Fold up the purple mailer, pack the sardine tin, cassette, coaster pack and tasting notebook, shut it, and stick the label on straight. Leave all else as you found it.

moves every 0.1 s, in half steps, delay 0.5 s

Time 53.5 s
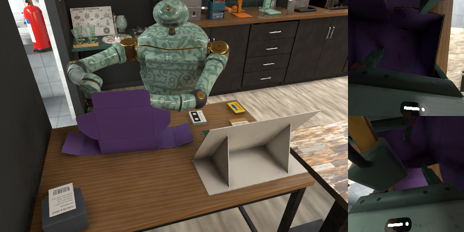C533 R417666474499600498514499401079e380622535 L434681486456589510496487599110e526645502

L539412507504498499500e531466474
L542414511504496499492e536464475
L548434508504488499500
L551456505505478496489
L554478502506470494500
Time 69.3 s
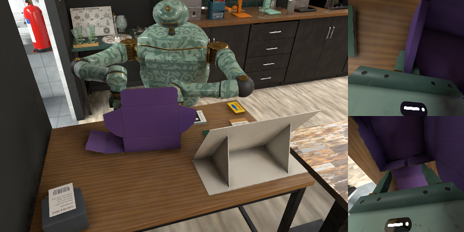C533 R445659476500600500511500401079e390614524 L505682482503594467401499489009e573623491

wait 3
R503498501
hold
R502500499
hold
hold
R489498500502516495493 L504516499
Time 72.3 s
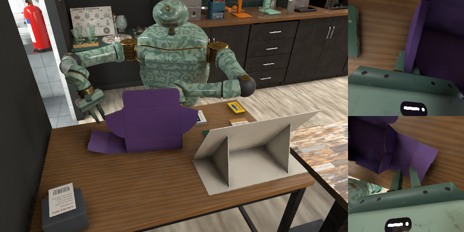C533 R420656475531595493423521440021e373615544 L505683482503595469401499489009e575623491

R454514491499534492500
R459524491497530492500
R472546493498522494500
R484570497499514496500
R496584499
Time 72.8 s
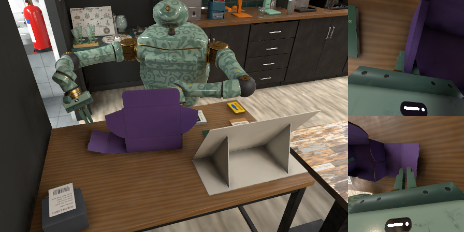C533 R407658473536591481410528468007e368616552 L505683482503595469401499489009e575623491

R502584499
R506566500
R509544501
R506524500
R504516501
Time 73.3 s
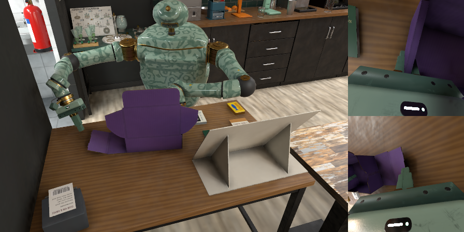C533 R398668471536589472407534489000e366621557 L505683482503595469401499489009e575623491

hold
hold
R500500500
hold
R502500499
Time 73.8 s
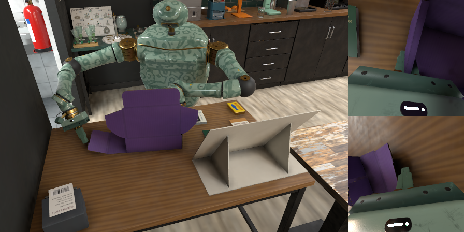C533 R399683471536589471407534490000e366626557 L505683482503595469401499489009e575623491

R515498501
R528496501
R530486500
R526474501
R527466503
R534464505
R542464504
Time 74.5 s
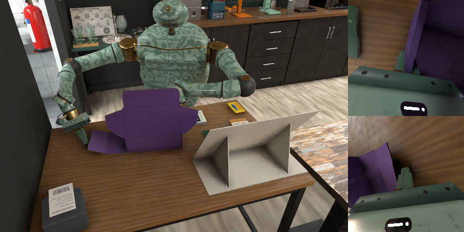C533 R401684471536589471407534490000e367627557 L505683482503595469401499489009e575623491

R546464503
R546462505
R548464504
R553462505
R557464505501500497510
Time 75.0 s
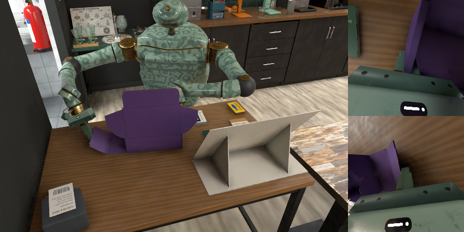C533 R408677472535589471407534490000e366625557 L505683482503595469401500489009e575623491

R560466506501500485509
R560472506503500473514
R563480505504500471500
R568486506503498473523e505502490
R572498506501500480500e509506484
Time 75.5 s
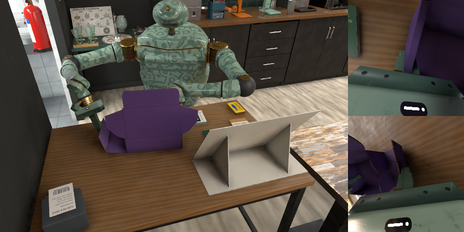C533 R420667473535589471406534490000e368621553 L505683482503595469401500489009e575623491

R570510507501500491515
R561520506500500506500
R546524505499500520504
R530524502496500529500
R518522502496500536500
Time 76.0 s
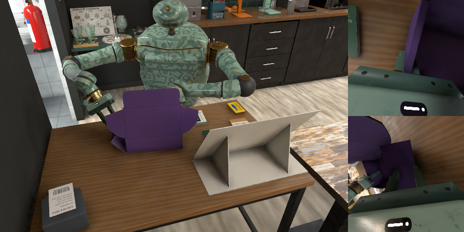C533 R436661475552581473415551491045e369621550 L505683482503595469401500489009e575623491

R511520500495500540500
R509522501495500540500
R506526500497500539500
R500534500497500539477
R491544499497500533500
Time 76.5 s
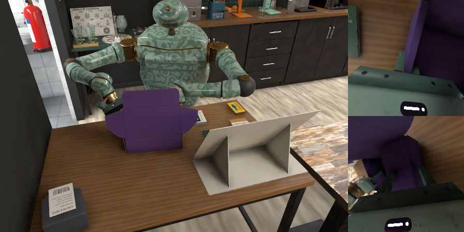C533 R450665476545585472411544490064e374622542 L505683482504595469401500489009e575623491

R487548498497500522469
R489540500500498511500
R495526498501498502490
R492514496
R492512494500502500490
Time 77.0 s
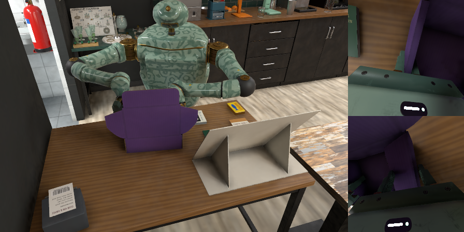C533 R451671476513594468401510489063e382617531 L505683482503595469401500489009e575623491

R491512493500502500490
R491512493498502501490
R491512493498500501490
R491514493498500501492
R491520493
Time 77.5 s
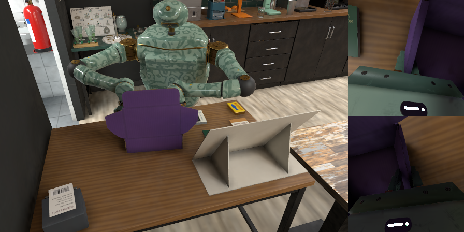C533 R448678476504594467401500488026e384619530 L506683482504595468401500489009e575623491

R493528492
R494528494500502500497
R492524496
R493522498
R493524498
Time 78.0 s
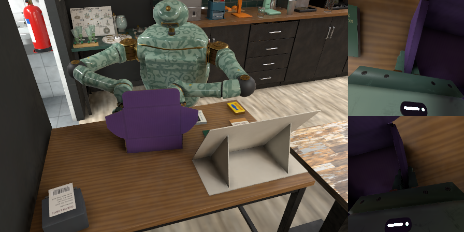C533 R447679475504594466401500488011e383620531 L506683482504595469401500489009e575623491

R493524498
R491526499
R491528499
R490530497
hold
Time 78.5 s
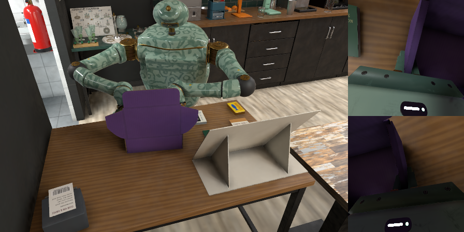C533 R446682475505594465401500488009e383622532 L506683482504595468401500489009e575623491

hold
hold
R490528497
hold
hold
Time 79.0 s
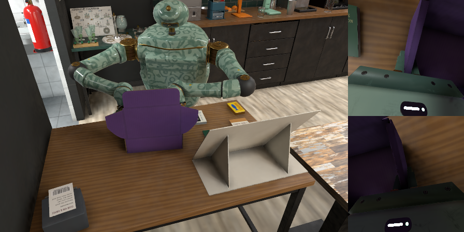C533 R446683475504594465401500488009e383623532 L506683482504595468401500489009e575623491

hold
hold
hold
hold
hold
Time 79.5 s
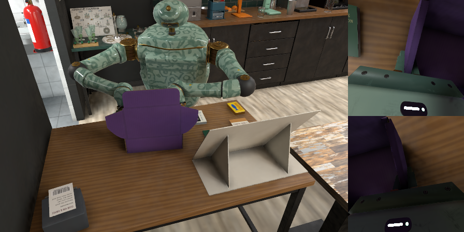C533 R446683475504594466401500488009e383623532 L506683482504595468401500489009e575623491

hold
hold
R493512498
R496500499501500502497
R496496499501500502504
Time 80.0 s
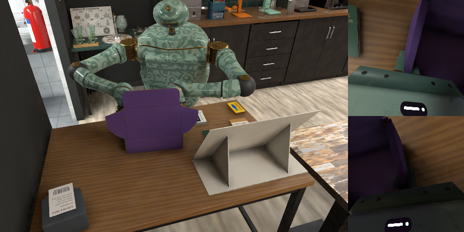C533 R446683475504594466401500489009e383623532 L506683482504595468401500489009e575623491

hold
R497496497
R497496497
R497502497
R495508498
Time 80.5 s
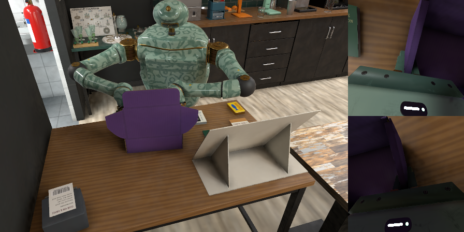C533 R446683475504594466401500489009e383622531 L506683482504595468401500489009e575623491

R495512498
R495514498
R497518497
R495524498
hold
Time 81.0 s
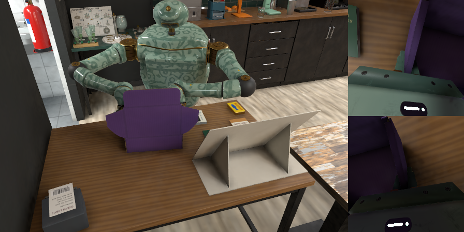C533 R446682475503594466401499488009e383622531 L506683482503595468401499489009e575623491

hold
hold
R495512498
R496502499500502500509
R497498499
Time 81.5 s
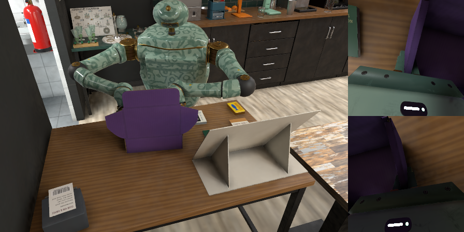C533 R446683475504594466401500488009e383622531 L506683482504595468401500489009e575623491

R497498497498502501510
R497496497498500501505
hold
R497504499
R499510498
R500514500
R500518500
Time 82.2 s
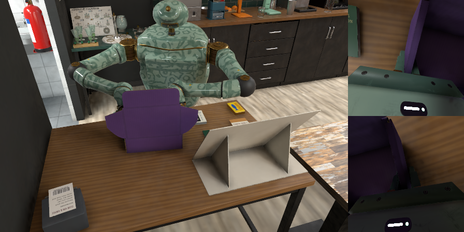C533 R446683475504594466401500489020e383622531 L506683482504595468401500489009e575623491

R500522500
R499526498
hold
R497524499
hold
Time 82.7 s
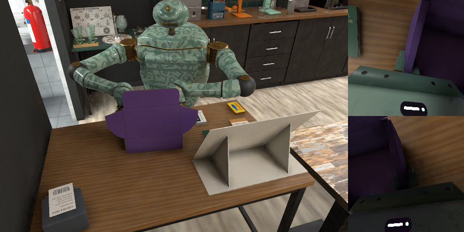C533 R446683475504594466401500489015e383622532 L506683482504595468401500489009e575623491

hold
R499512498
R499502498496500501494
R499498496
R499498496496502499495
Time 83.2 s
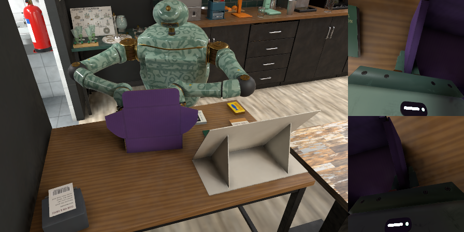C533 R446684475504594467401500489015e383623532 L506683482504595468401500489009e575623491

hold
hold
R496502495
R496508495
R496514495
R496518495
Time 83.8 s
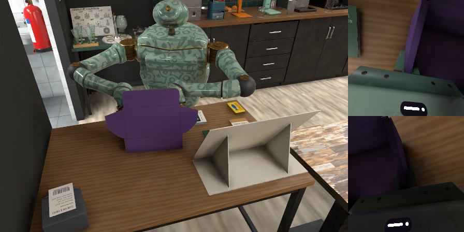C533 R446683475504595468401500488009e383622531 L506683482503595468401500489009e575623491

R497524497
R497528497
R497530497496500501500
hold
hold
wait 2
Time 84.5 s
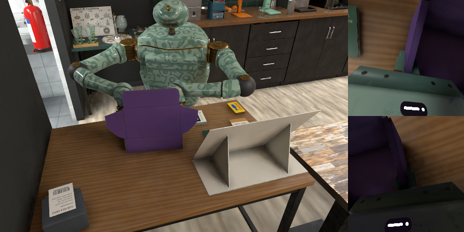C533 R446683475504594468401501489009e383623531 L506683482503595468401500489009e575623491

hold
hold
R499502498500500500500
hold
hold
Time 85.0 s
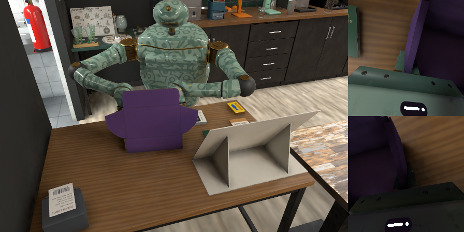C533 R446683475504594467401500489009e383623531 L506683482503595468401500489009e575623491

hold
R500500500500500500500
hold
hold
hold
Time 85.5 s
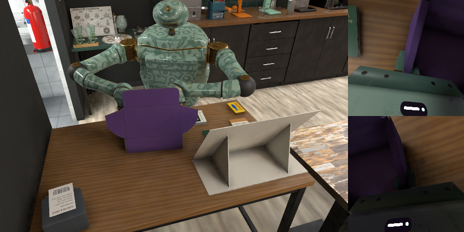C533 R446683475504595468401500488009e383623531 L506683482504595468401500489009e575623491

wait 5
R499512498498500501500
R497528497496500501500
R496532495
R494534496496502501508
hold
hold
hold
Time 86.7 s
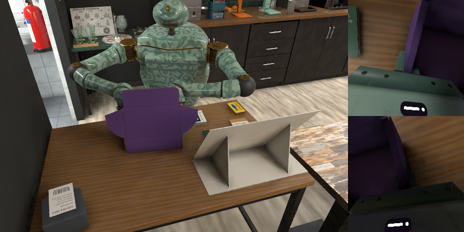C533 R446683475504595468401500489009e383623531 L506683482503595468401500489009e575623491

hold
hold
hold
hold
R499502496500500500500
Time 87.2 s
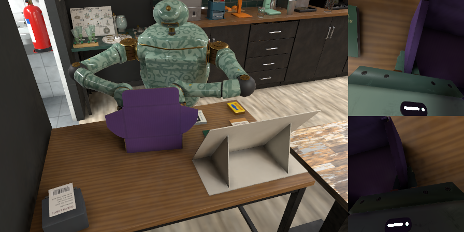C533 R446684475504594467401500489009e383623531 L506683482503595468401500489009e575623491

hold
hold
hold
hold
R500500500500500500500
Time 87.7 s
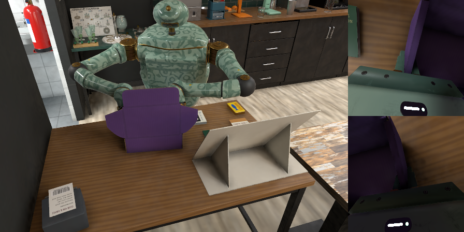C533 R446684475504595468401500489010e383623531 L506683482503595468401500489009e575623491

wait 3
R499506498500500500510
R497520499498500501500
R497532499496502501503
R497532499496502501500
R498532501498500501504
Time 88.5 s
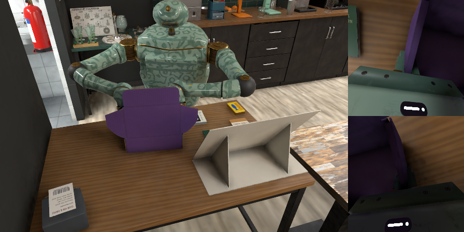C533 R446683475504595468401500488010e383623531 L506683482503595468401500489009e575623491

hold
R498532501
hold
hold
R499520498
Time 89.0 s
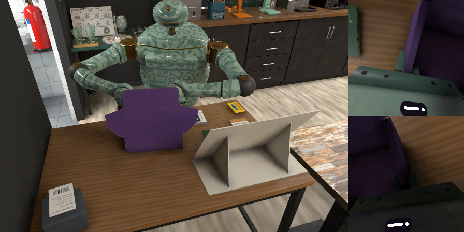C533 R446684475504594467401500489016e383623531 L506683482504595468401500489009e575623491

R499508498
R501498496
R501488496
hold
R502494499
hold
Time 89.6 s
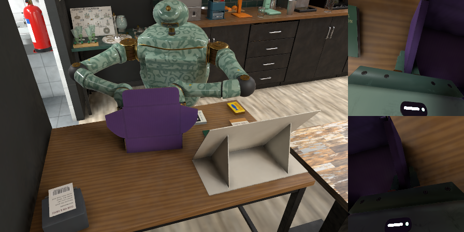C533 R446684475503595469401500489018e384623531 L506683482504595468401500489009e575623491

hold
L501516497496500499505
L501518497
L503520497
L503522497495500498503
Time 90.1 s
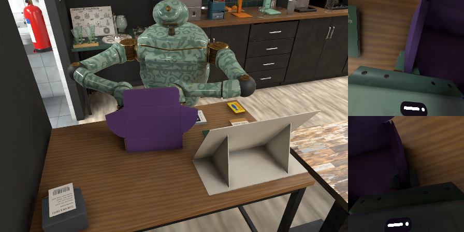C533 R446682475504594467401500489018e383622531 L506683482503595468401500489009e575623491

L503524497
L503526497
hold
L505526496
L505526496493500498500
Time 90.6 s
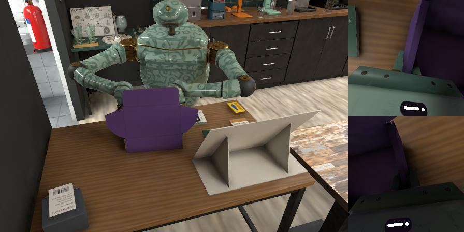C533 R446682475504594466401500489018e383622531 L505683482503595468401499489014e575623491

hold
hold
L505530496
L505532496
hold
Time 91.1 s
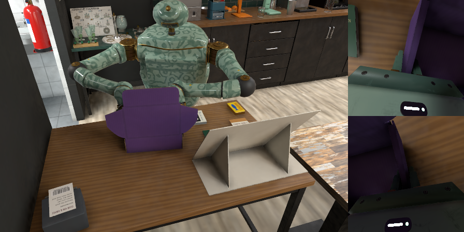C533 R446682475504594466401500489018e383622531 L505683482502595469401499489017e575623491

hold
hold
hold
L505520496
L503508497
L501496496
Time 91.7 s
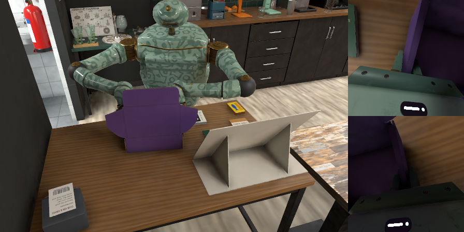C533 R446682475504594466401500489018e383622531 L505683482502595469401499489017e575624491

L499486496
L497488499
L498494501
hold
hold
hold
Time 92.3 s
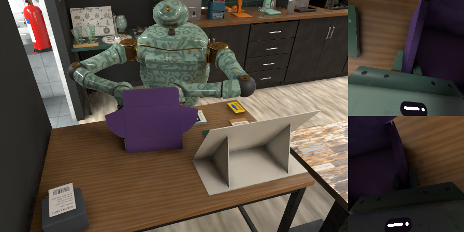C533 R446682475504594466401500489018e383622531 L505682482503595468401500489017e575623491

hold
L501500502
L501498504
R500500500
L501500502
hold
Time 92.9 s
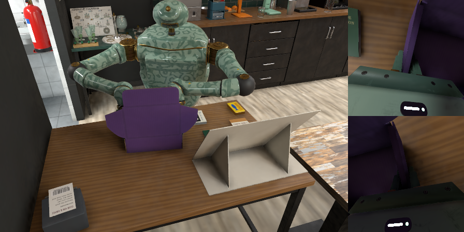C533 R446682475504594466401500489018e383622531 L505681482503594466401500489017e574621491

hold
R501490502500500500508 L501488502500500500510
R501476502500500500512 L501470504500500500513
R499452509 L500438511
R499432520500500500503 L499414520500500500504
R496416525 L501410525500504500500
R497410527 L506424521501510497505e510446505
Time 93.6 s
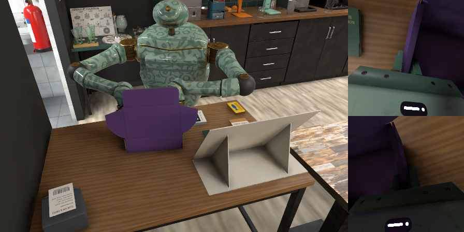C533 R446682475504594466401500489018e383622531 L505681482503594466401500489017e574621491

R499408520 L515448514501520497500e526478508
R500406511 L522470507501530497505
R502404506 L527486503501534497500
R501408504 L529492503501536497505
R501442502 L529496503499538496500
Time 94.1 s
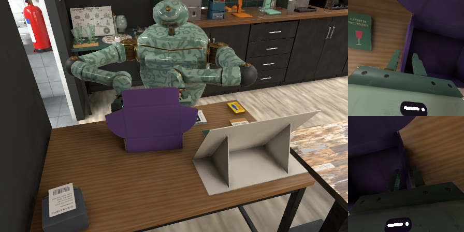C533 R446668478504594466401500489033e381614533 L505664485503594465400499491034e574608491

R500478500 L529496503499538496505
L528496501499538498500
L528494501501538497505
R501500502 L529494503501538497500
L529494503499538498505e544526527
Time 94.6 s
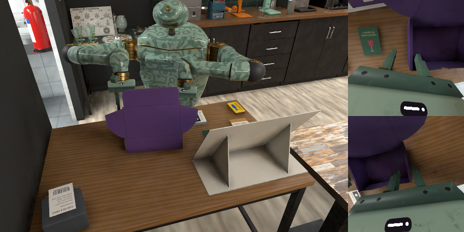C533 R445644481504594466401500489033e381599535 L511656487496594466401501516049e584607494

L529496504499538498500e542526528
L531496504499538496505e540520528
L530494502499536496500e538516529
L529494503501538497506
L529496504501538497500
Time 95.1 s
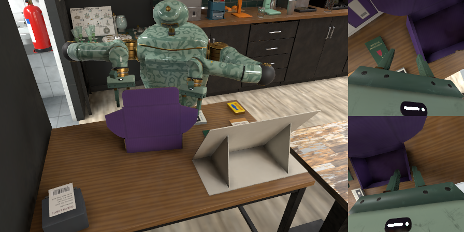C533 R445641480504594466401500489033e381598535 L518655488487594469413504550059e597613499

L529498504501538496505
L529496503499538496500
L529496504499538498505
L531498504499538498500
L531500504501536497505
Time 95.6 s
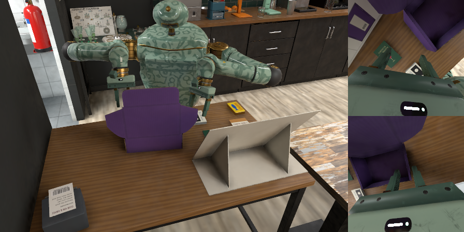C533 R445641481504594466401500489033e381598535 L526654488479595475436506576075e607619507

L531500504501536496500
L531498504499538496500
L531500504499538498500
L531502504501538497500
L531504504501538496500
